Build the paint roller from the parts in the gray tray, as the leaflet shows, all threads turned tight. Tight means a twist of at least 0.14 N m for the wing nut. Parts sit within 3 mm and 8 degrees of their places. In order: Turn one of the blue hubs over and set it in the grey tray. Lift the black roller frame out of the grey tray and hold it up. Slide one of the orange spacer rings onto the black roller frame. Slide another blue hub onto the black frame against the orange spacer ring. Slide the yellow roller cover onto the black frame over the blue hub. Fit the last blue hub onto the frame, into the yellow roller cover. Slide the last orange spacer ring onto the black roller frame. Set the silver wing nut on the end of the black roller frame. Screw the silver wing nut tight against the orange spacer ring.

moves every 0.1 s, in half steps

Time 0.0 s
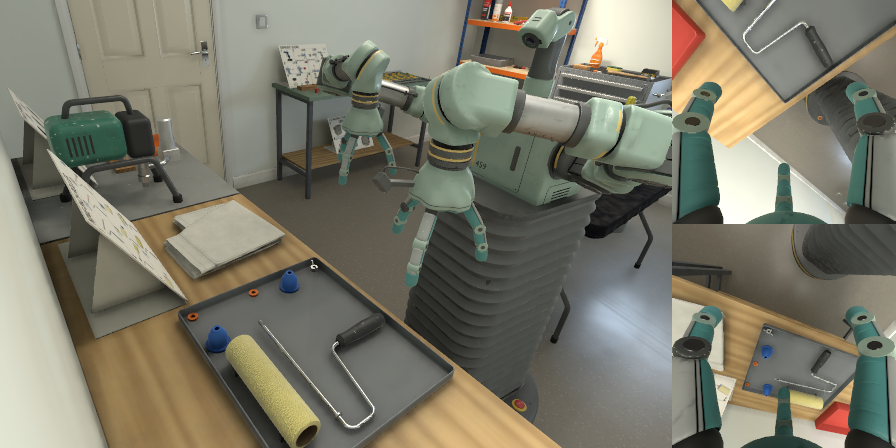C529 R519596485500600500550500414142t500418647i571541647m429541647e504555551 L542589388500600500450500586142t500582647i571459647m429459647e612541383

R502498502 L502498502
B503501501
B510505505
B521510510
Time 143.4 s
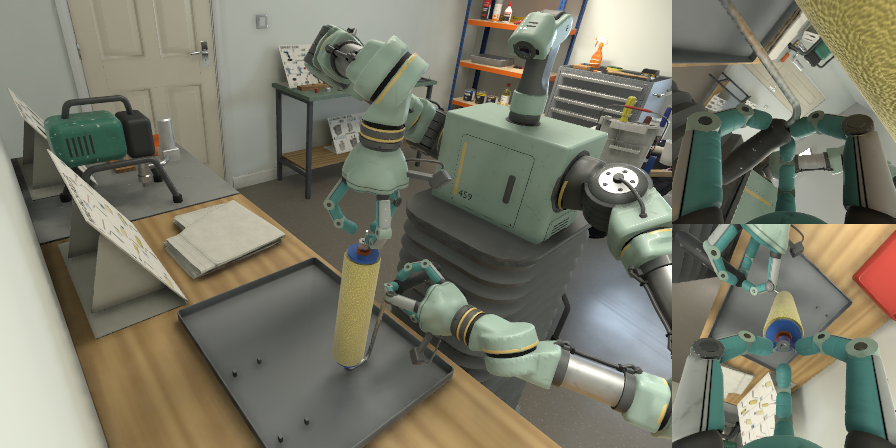C529 R516583387496600502429498430028t500478633i519511633m481511633e502529455 L534621407437512577423475441021t500516627i522490632m485496630e636609335

R502530504500488500500t500505500i495497500
R499526506t500505500i495497500m504498500
R500518504t500504500i495497500m504497500
Rt500504500i495497500m504497500
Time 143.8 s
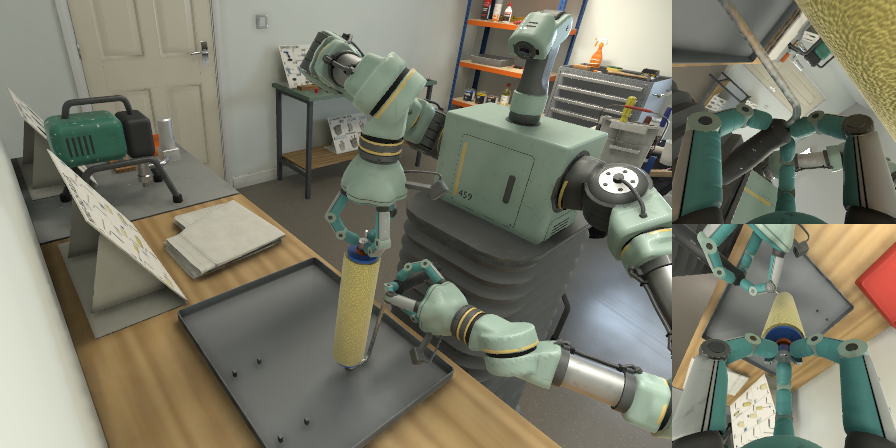C529 R516588387496600502433498426016t500484633i513507633m485508633e501532455 L534621407438512577423475441021t500516627i522490632m485496630e636609334

Rt500504500i495497500m500500499
R500500504500508500500t500500499i498499498m502499498 Lm516499491
R500500504498544502500t500502497i496498496m506497496
R500500504496588502500t500504496i493496494m509495495
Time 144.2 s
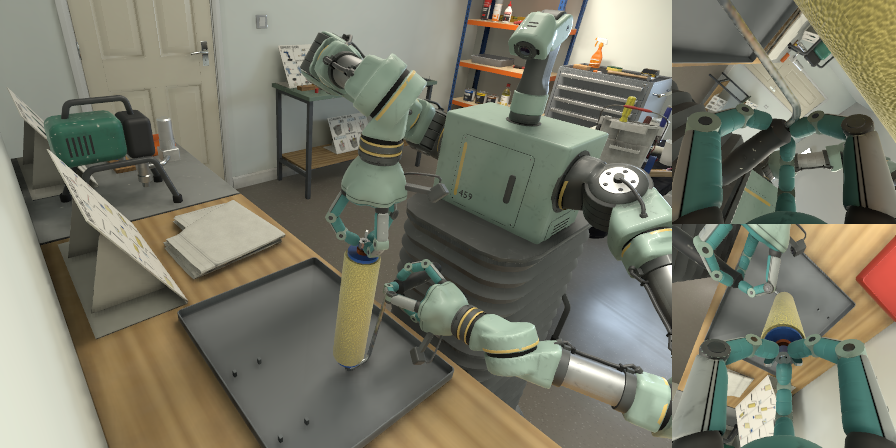C529 R516588387496600502426498433014t500485632i512506632m486508632e500532455 L535621407437512577423475441021t500515627i522490632m485496630e636609334

R500498504494622501500i493497495
R502498504494640501500m507495496e493516493
R502496504494648503500
R502496504494650503500
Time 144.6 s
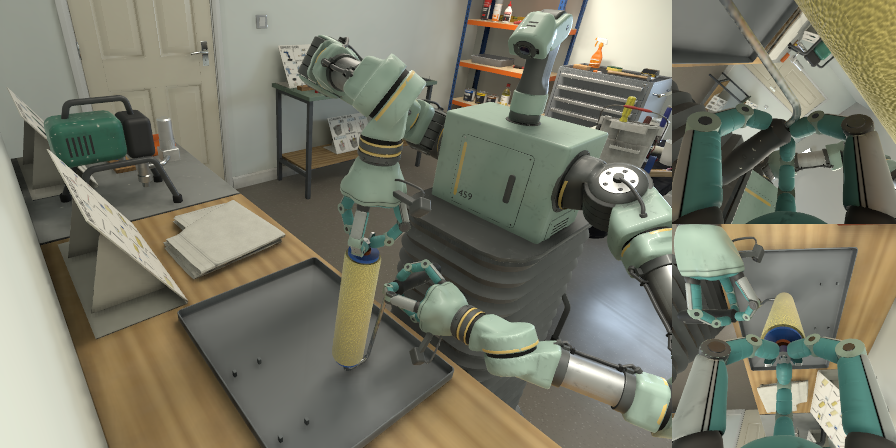C529 R516588387496600502400496498013t500485632i512506632m487508632e500533454 L534621407437512577423475441021t500515627i522490632m485496630e636609335

R502498504494652503500
R502498504492652503500
R502498504492652503500
R500498504492652503500e493520493
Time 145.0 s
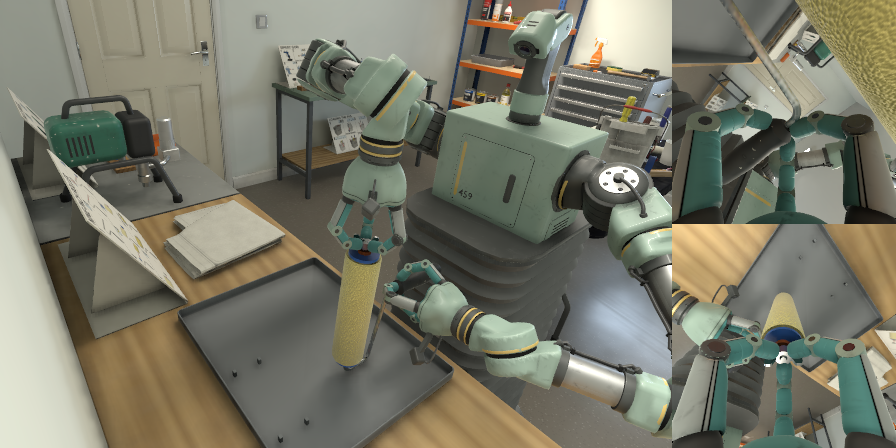C529 R516588387496600502429496570013t500485632i512506632m487508632e499535454 L535621407437512577423475441021t500515627i522490632m485496630e636609335

R500498504494652501500
R500498502494652501500
R502498504494652501500i492499496m506495496
R502496502492652503500
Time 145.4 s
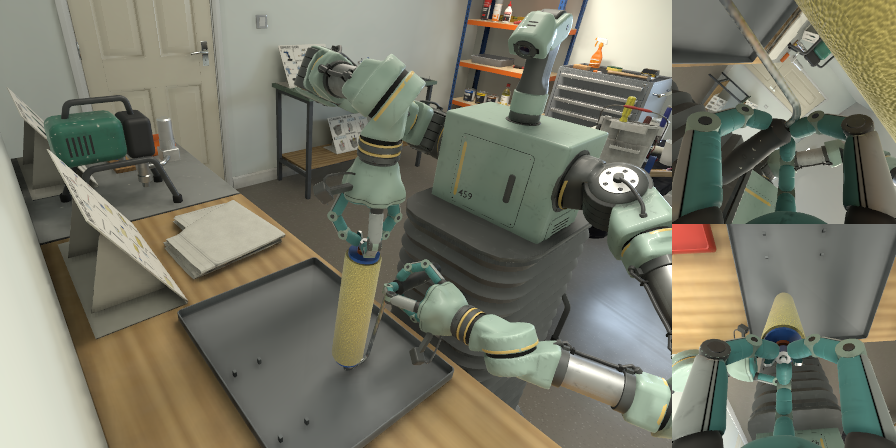C529 R516588387496600502500498600013t500485632i512506632m487508632e498537453 L534621407437512577423475441021t500515627i522490632m485496630e636609335

R502496504494652503500
R502496504494652503500e495524492 Li477511483
R502498504494652503500
R500498504494652503500
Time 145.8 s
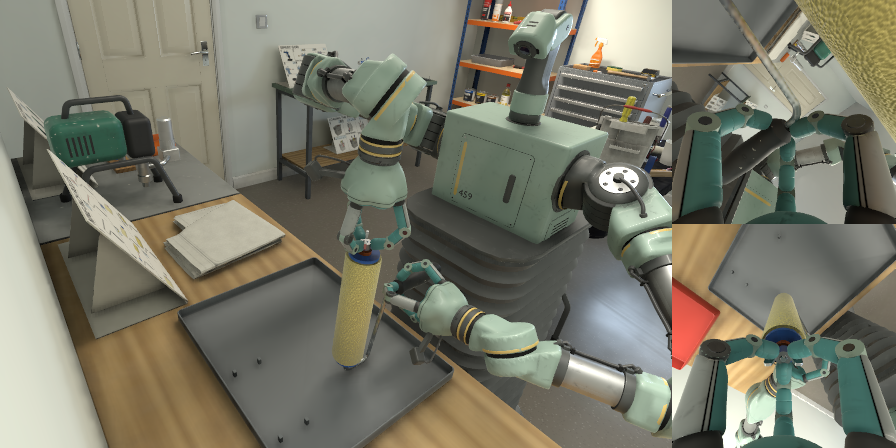C529 R516588387496600502571502570013t500485632i512506632m486508632e497540453 L534621407437512577423475441021t500515627i522490632m485496630e636609335

R500498502494650503500
R502496504494650503500
R502496502492650503500
R502496504492652503500
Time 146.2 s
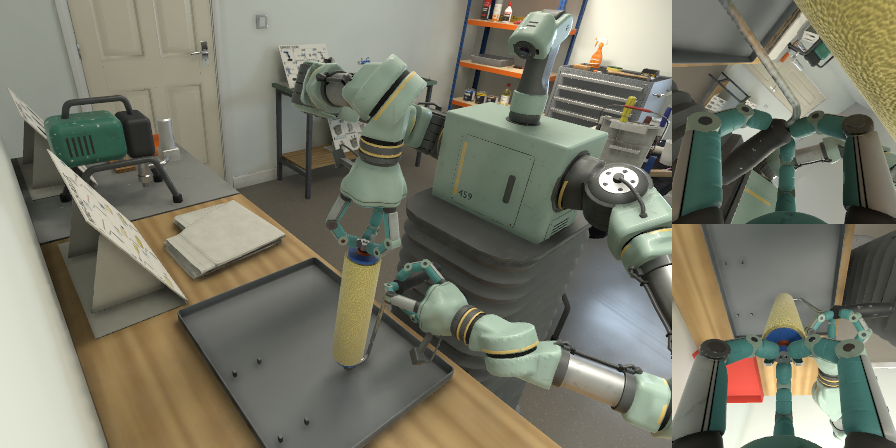C529 R516588387496600502600504499013t500485632i512506632m486508632e496543452 L534621407437512577423475441021t500515627i522490632m485496630e636609335

R500496504492652503500e495532488
R500496504494652501500
R500496502494652501500
R502496502494652501500t500503498i494499496m505496497
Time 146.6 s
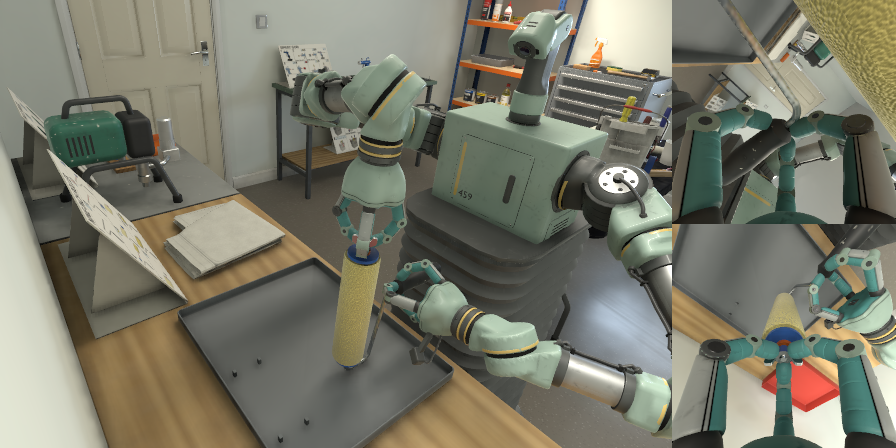C529 R516588387496600502569504428013t500485632i512506632m486508632e495548450 L534621407437512577423475441021t500516627i522490632m485496630e636609335

R502496502494652503500t500501499i498499499m502499499
R502496504494644503500t500499500i501500500m499500500
R500496504494608501500t500498500i502501500m498501500
Rt500497500i502503500m497501500
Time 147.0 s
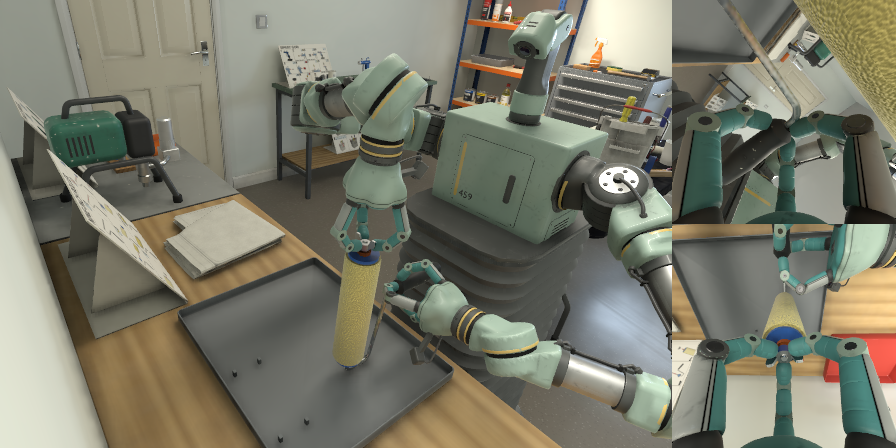C529 R516588387496600502506502400017t500483632i515506633m485509632e495551449 L535621407437512577423475441021t500515627i522490632m484496630e636609335

R500490504498528500500t500496500i502504500m496502500
R500480502t500496500i504506499
R502466502t500497500i504506499
R502456502500494500500m499501500
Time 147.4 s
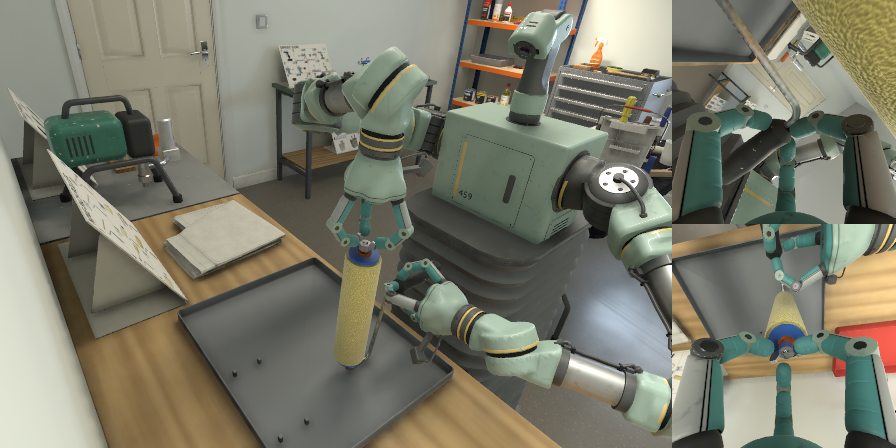C529 R516586387496600502499502400027t500479632i521510633m482510633e495550449 L535620407437512577423475441021t500515627i522490632m484496630e636609334

R502462502502454500500i501504499
R502474502504410498500 Lt500495497i478512483
R502488504506372499500i499500500
R502494504506354497500i499498500e505478506
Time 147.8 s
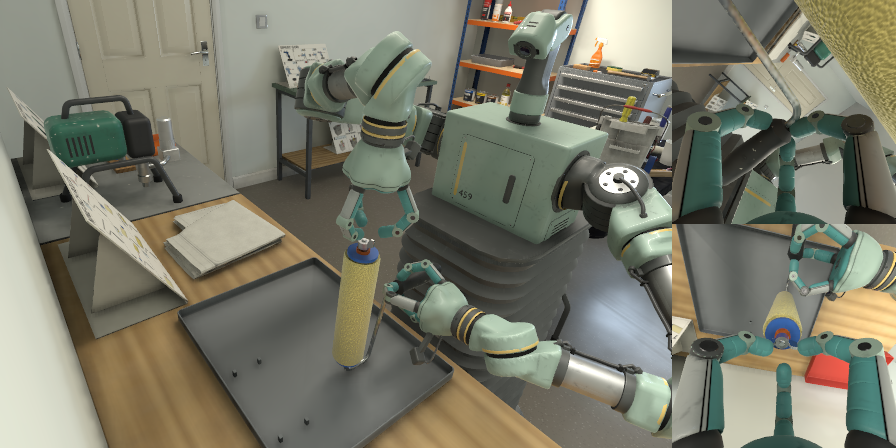C529 R516582387496600502542504409029t500478632i520513632m481511633e497545449 L535621407437512577423475441021t500516627i522490632m485496630e636609335

R500496504506346497500
R502498504506344497500
R500498504506344497500
R502498504506344499500
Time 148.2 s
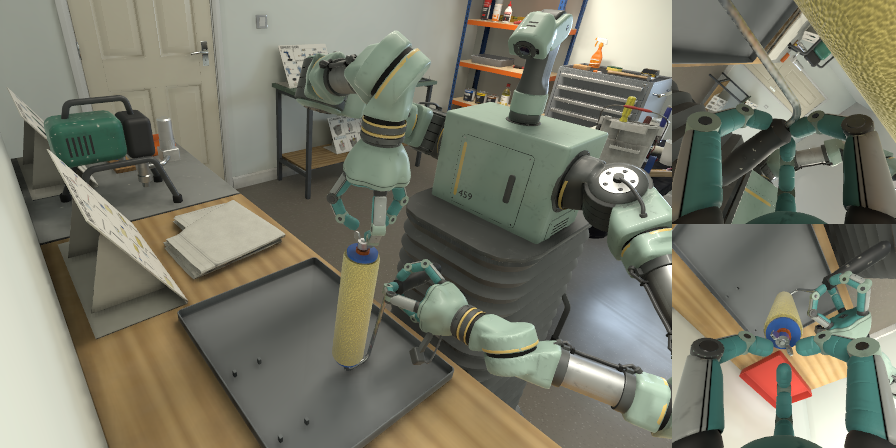C529 R516582387496600502591504459028t500478632i520511632m481511633e498541451 L534621407437512577423475441021t500516627i522490632m485496630e636609335

R502498504506342499500
R502498504506342499500
R500498504506342497500e506486503
R500496504506342497500
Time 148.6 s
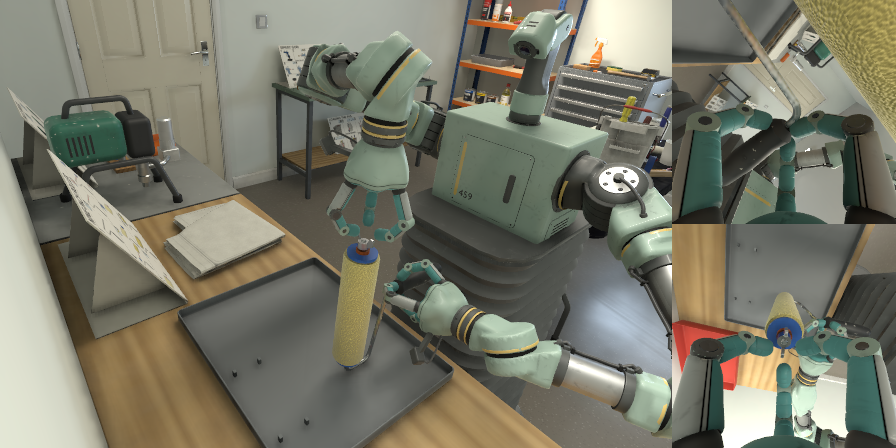C529 R516582387495600502592504539028t500478632i520511632m481511633e499537452 L535621407437512577423475441021t500516627i522490632m485496630e636609335

R500498504506344497500
R500498504506344497500
R502498504506344497500
R502496504506342497500
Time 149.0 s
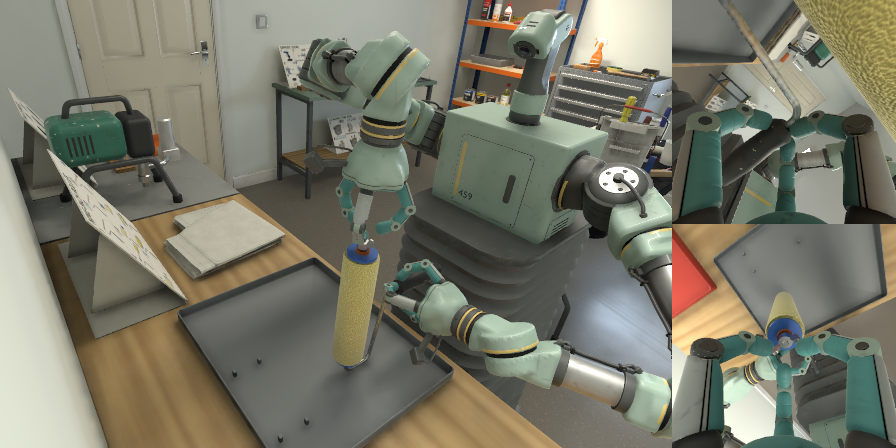C529 R516582387496600502525499597028t500478632i520511632m481511633e500534453 L535621407437512577423475441021t500516627i522490632m485496630e636609335

R502496504506342499500
R500496504506342499500
R502498504506342499500e506494499
R502498504506342497500
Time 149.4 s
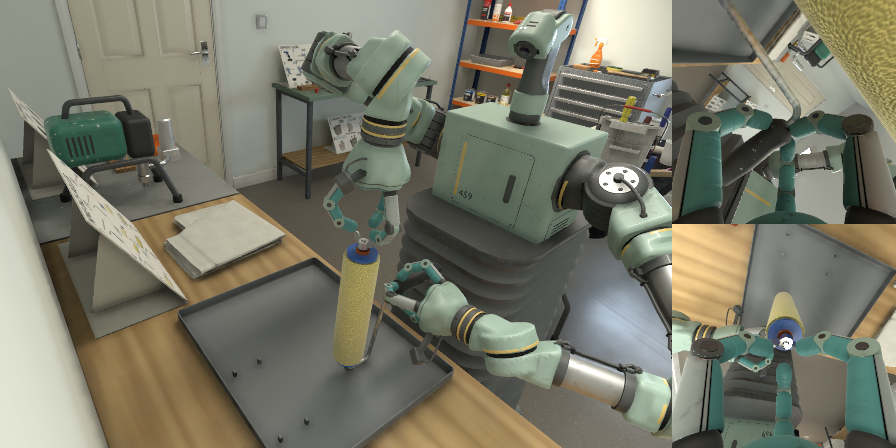C529 R516582387496600502445496584028t500478632i520511632m481511633e501532454 L535621407437512577423475441021t500516627i522490632m485496630e636609335

R502498504506342497500
R500498504506344497500
R500498504506344497500
R500498504506344499500
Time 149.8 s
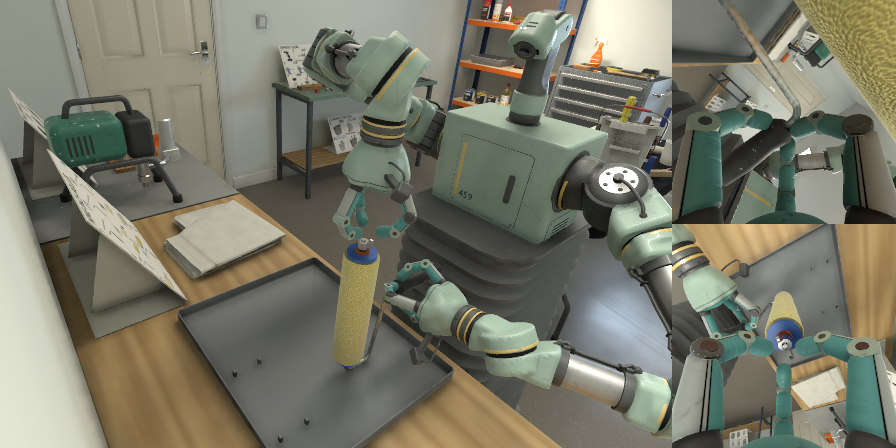C529 R516582387496600502402496517028t500478632i520511632m481511633e502530455 L535621407437512577423475441021t500516627i522490632m485496630e636609334

R502498504506342497500
R502496502506350499500
R502498502504388498500
hold
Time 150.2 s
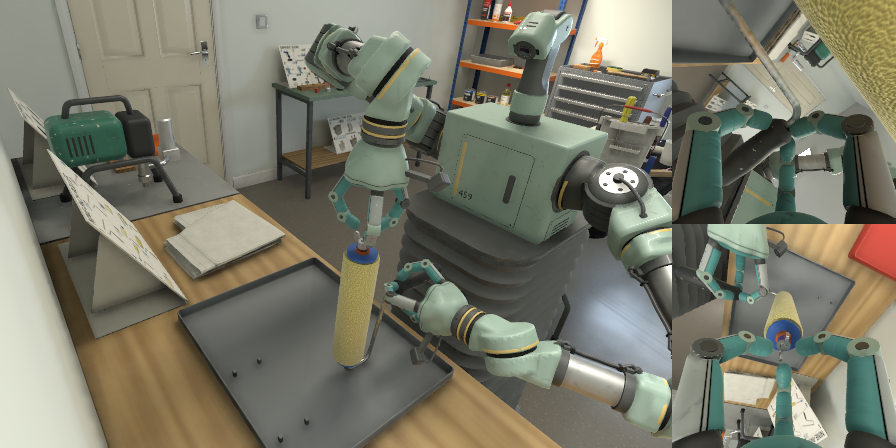C529 R516582387496600501415497447028t500478632i520511632m481511633e503529455 L535621407437512577423475441021t500516627i522490632m485496630e636609334

R500498504502470500500
hold
hold
hold
hold
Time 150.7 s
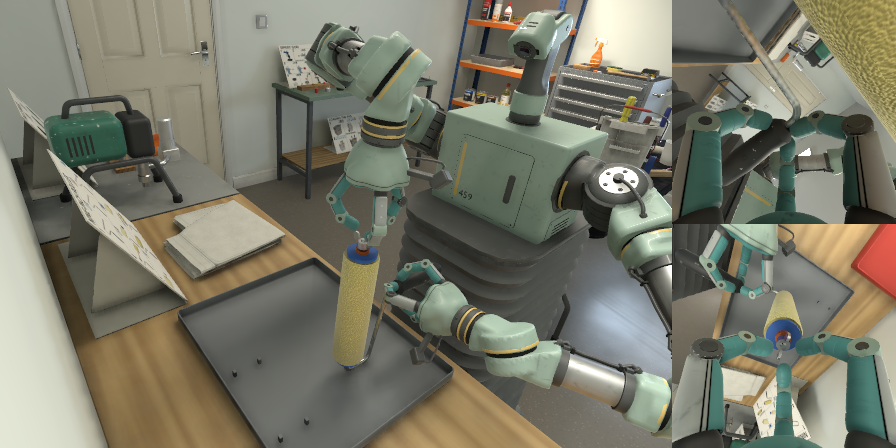C529 R516582387495600502420497440028t500478632i520511632m481511633e503528455 L535621407437512577423475441021t500516627i522490632m485496630e636609334

R497506506500482498500
R495514508500466498500
R495524508500466498500
R497528506t500504500i497498500m504498500
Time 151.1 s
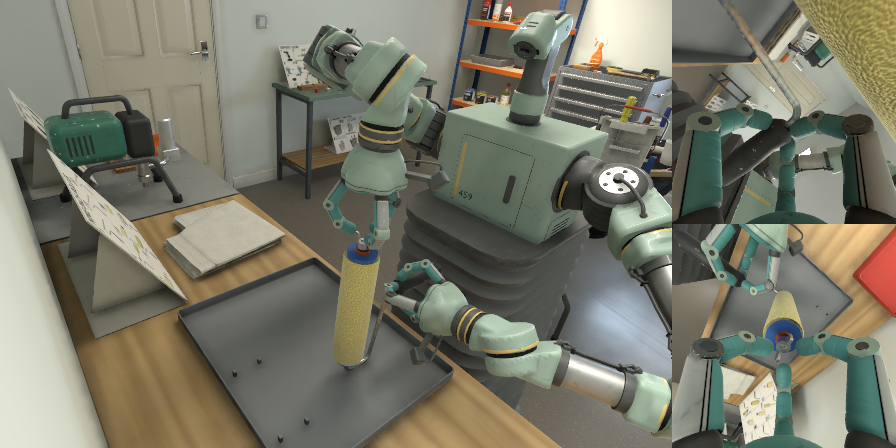C529 R516584388496600501427498431028t500478632i520511632m481511633e502529455 L535621407437512577423475441021t500516627i522490632m485496630e636609334

R499528506
R500524504t500504500i496498500m504498500
R502516504t500503500i496498500m504497500
Rt500503500m504497500
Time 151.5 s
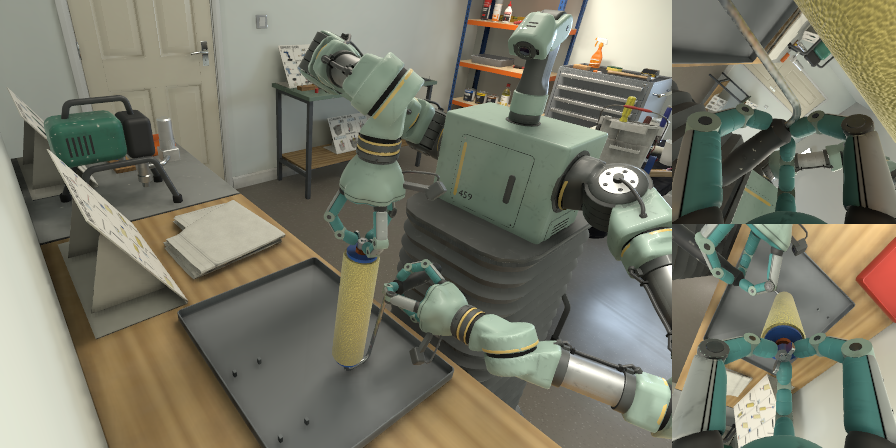C529 R515588388496600501430498428017t500483632i515509632m486508633e500532455 L535621407437512577423475441021t500516627i522490632m485496630e636609334

Rt500501500i496498500m500499500 Lm516499492
R500500504500506500500t500498500i496498500m499500500
R500500504498544500500i496497500e495514494
R500500504496588500500i496497500
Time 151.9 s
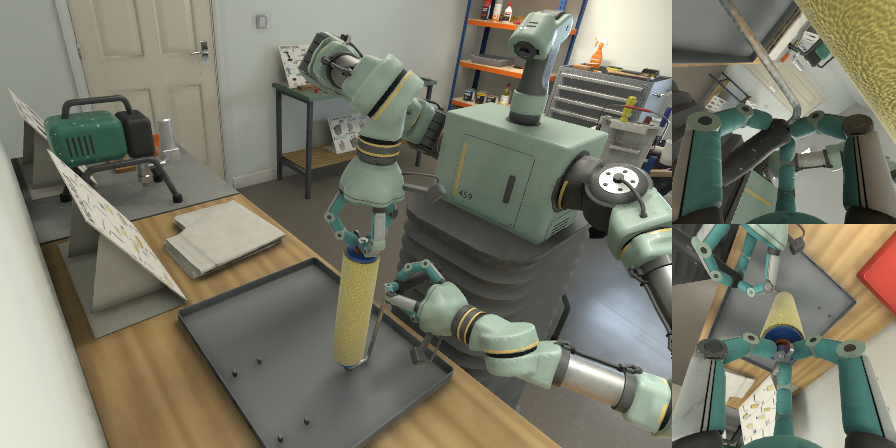C529 R515588388496600502424498435016t500482632i511507633m486508633e500532455 L535621407437512577423475441021t500516627i522490632m485496630e636609335

R502498504494624501500t500501500i500499500m501499499
R502498504494642501500t500506497i494496495m509495495 Li477511483
R502498504494648503500t500511494i489493490m514491490
R502498504494652501500t500509495i490495492m511492492
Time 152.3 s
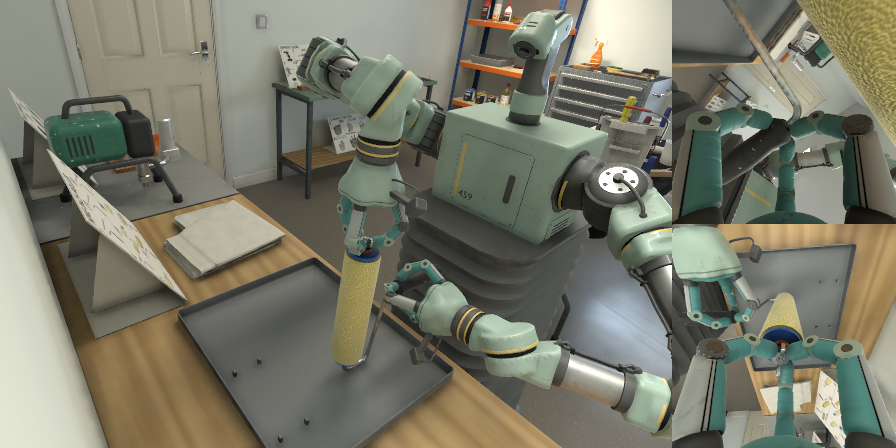C529 R515589388496600501400496502012t500484632i510505631m489509632e499534455 L534621407437512577423475441021t500516627i523491632m485496630e636609335

R502496504494652501500t500510494i489494491m511491491
R502496504494652501500i488494490m512490490e495516494
R500496504494652503500t500511493i487493490m513489489
R500498504494654503500i487493489
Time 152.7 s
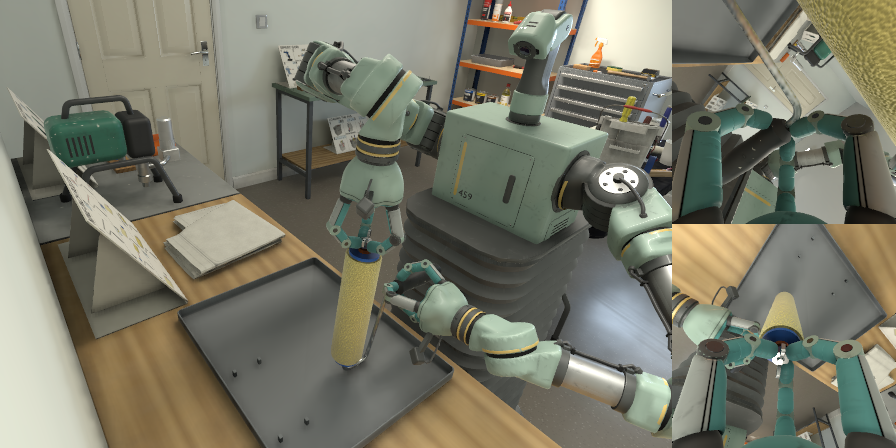C529 R516588388497600501424497565012t500484632i510505631m489509632e498536455 L534621407437512577423475441021t500516627i523491632m485496630e636609335

R500496504494654503500m513489488
R502496502494654501500t500512492i486492488e495522492
R502496502494652501500m514488487
R500496502494652501500t500513491i485492487m515487486
